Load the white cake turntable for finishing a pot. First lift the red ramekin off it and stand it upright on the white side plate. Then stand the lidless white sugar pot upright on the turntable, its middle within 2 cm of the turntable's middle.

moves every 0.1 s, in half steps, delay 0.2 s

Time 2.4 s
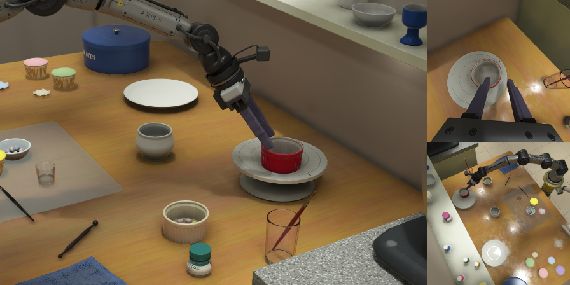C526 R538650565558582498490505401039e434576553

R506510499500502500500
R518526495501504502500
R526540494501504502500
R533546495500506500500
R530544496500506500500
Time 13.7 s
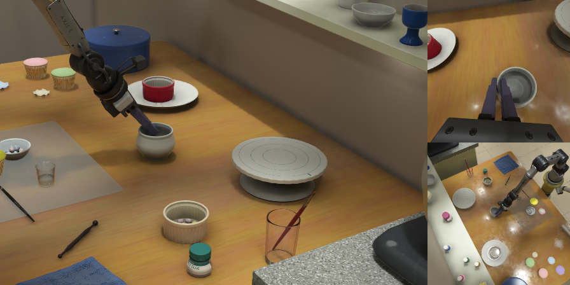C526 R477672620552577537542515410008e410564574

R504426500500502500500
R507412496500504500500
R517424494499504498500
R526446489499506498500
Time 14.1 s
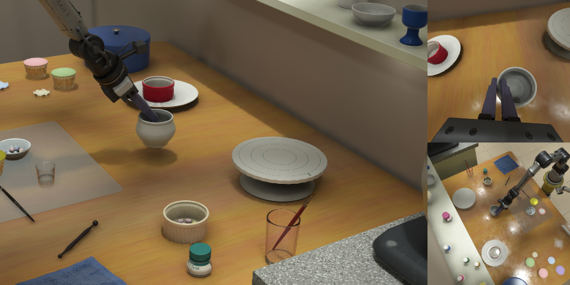C526 R477658620553577536540515410008e404555571

R530456489500506500500e508474494
R536458487500506500500e515472495
R559470475500510500500e525494492
R588476465502514499500
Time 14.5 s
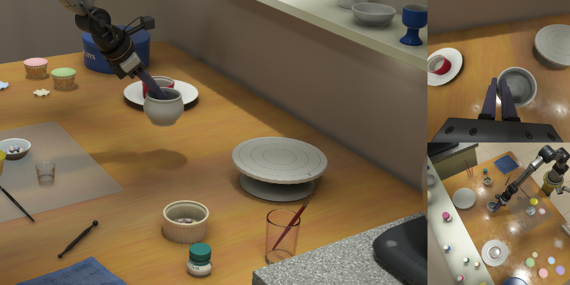C526 R483648617554577533536515408008e405549569

R598486460502516499500
R600494459499516498500
R600498459499516498500
R600500459499514498500
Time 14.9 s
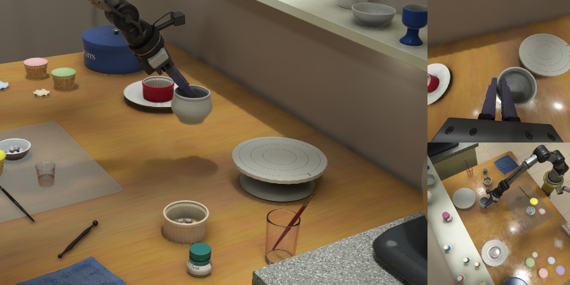C526 R501645611557577529527515405008e411552567

R600498459499514498500
R598498460499514498500
R599500461499514498500
R597502462500514500500
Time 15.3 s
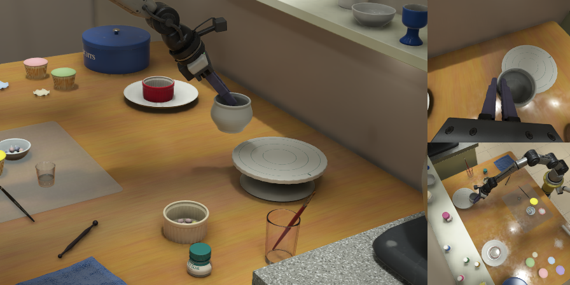C526 R525645601560577521515515402008e425567564

R588508465501512497500
R573514472501510497500
R547520483
R523520493499504498500
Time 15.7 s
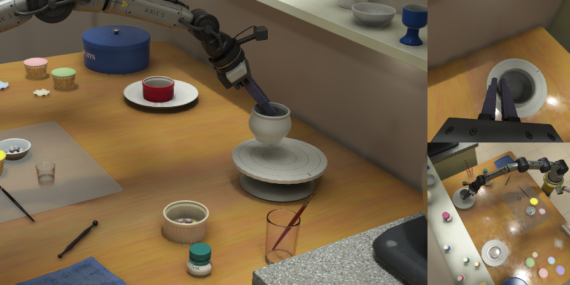C526 R542647594562577516507515401008e434582562

R510510497
hold
hold
hold
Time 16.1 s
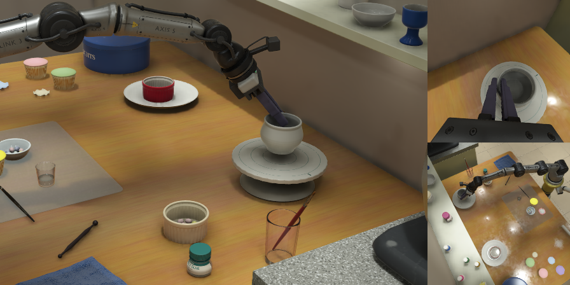C526 R547651592562577514504515401008e439595562

R500508500
R500516500
R500518500
R500514500
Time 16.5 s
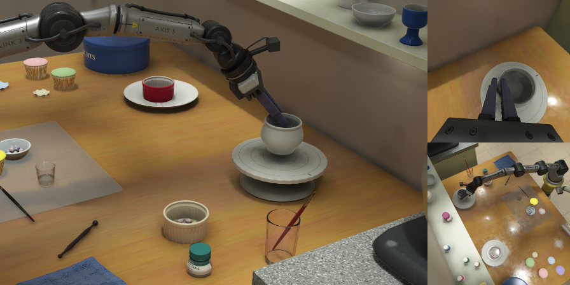C526 R547653592562577514504515401008e439595562

R500514500
R500510500
R500504500
hold
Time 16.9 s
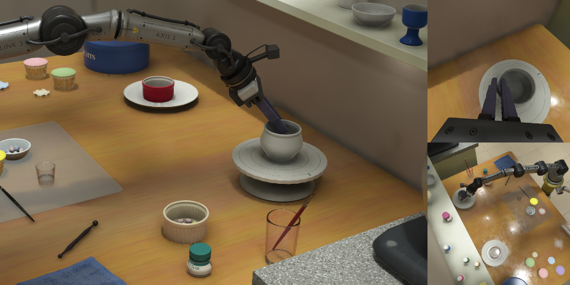C526 R547655592562577514504515401008e439597562

hold
R500500500
R500500500500500500530
hold
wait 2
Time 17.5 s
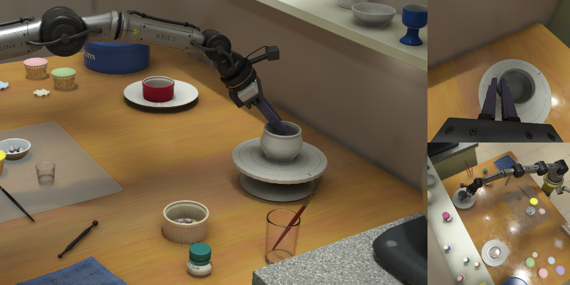C526 R547655592562577514504515401019e439597562

hold
hold
hold
R487486497
R472466494500498500500
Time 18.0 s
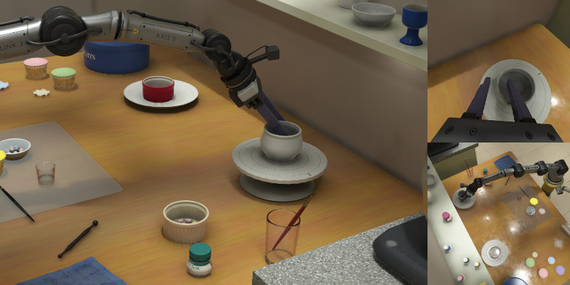C526 R547656592562577514504515401038e439597562

R455440491
R442430487500498500500
R439424486500498500500
R445434488
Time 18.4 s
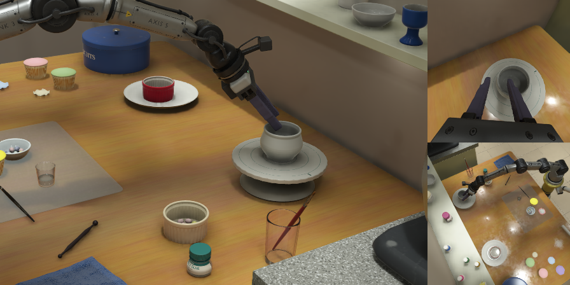C526 R540646591563577515506515401038e432576560

R458452492
R473470496501498502500
R487486497
hold
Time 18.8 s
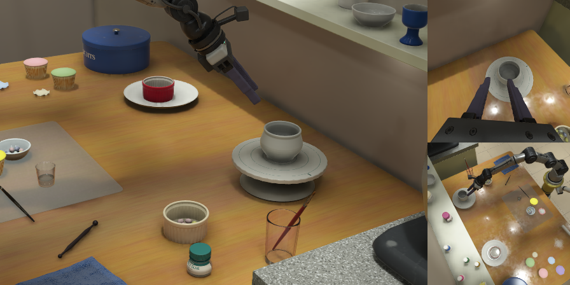C526 R529634588562577516506515401038e424561558

hold
hold
hold
hold
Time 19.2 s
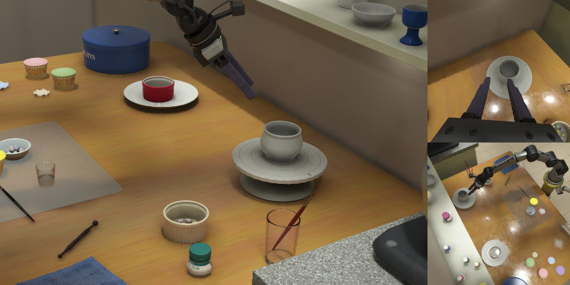C526 R528633588562577516507515401038e424561558

hold
hold
hold
hold
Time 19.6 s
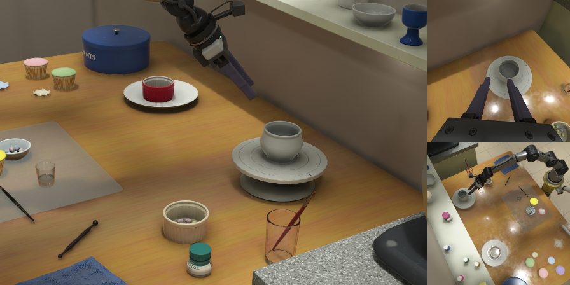C526 R529633588562577516507515401038e424561558

hold
hold
hold
hold
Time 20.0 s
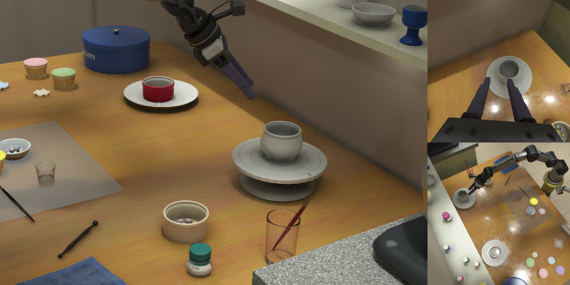C526 R529633588562577516507515401038e424561558

done
